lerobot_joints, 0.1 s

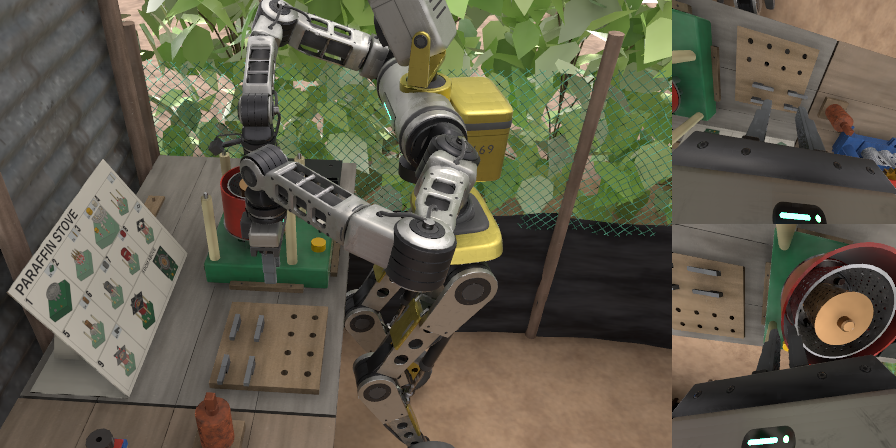R joints 112 7 -107 96 -69 75 72, 378 34 201, 0 -2 -100, 20 -98 2, 12. L joints 109 69 -100 119 -80 94 -141, 369 289 226, 0 0 -100, 18 98 0, 34. Torso joints 396. Base. Camera 363 1114 947, -10 -79 -60, -99 13 0
{"right_j1.pos": 112.3, "right_j2.pos": 6.7, "right_j3.pos": -107.2, "right_j4.pos": 96.4, "right_j5.pos": -68.8, "right_j6.pos": 75.1, "right_j7.pos": 71.7, "right_grip.pos": 11, "left_j1.pos": 109.3, "left_j2.pos": 69.3, "left_j3.pos": -99.9, "left_j4.pos": 119.0, "left_j5.pos": -80.2, "left_j6.pos": 94.1, "left_j7.pos": -140.8, "left_grip.pos": 31, "t1.pos": 396.5, "forward.pos": 0.0, "left.pos": 0.0, "turn_left.pos": 0.0}

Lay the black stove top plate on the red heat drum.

{"right_j1.pos": 113.0, "right_j2.pos": 6.8, "right_j3.pos": -106.5, "right_j4.pos": 96.3, "right_j5.pos": -68.1, "right_j6.pos": 76.0, "right_j7.pos": 71.5, "right_grip.pos": 11, "left_j1.pos": 109.4, "left_j2.pos": 69.3, "left_j3.pos": -99.9, "left_j4.pos": 119.1, "left_j5.pos": -80.2, "left_j6.pos": 94.1, "left_j7.pos": -140.8, "left_grip.pos": 31, "t1.pos": 396.5, "forward.pos": 0.0, "left.pos": 0.0, "turn_left.pos": 0.0}
